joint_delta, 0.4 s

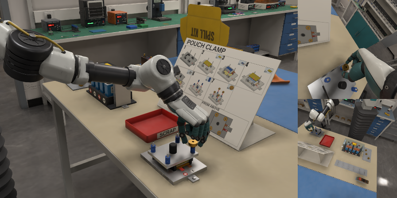R joints -3 64 57 33 -54 70, 276 -804 77, 0 0 -100, 12 -99 0, 17, tips 14 24 125, 16 68 126, 6 44 70, -10 41 62, -22 41 57. Torso joints 416. Base. Camera -400 -1069 514, 79 47 -40, 51 -86 -1

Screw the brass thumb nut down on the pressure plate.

R502499497499500498487t485510500i515491500m500500500r500500500l500500500
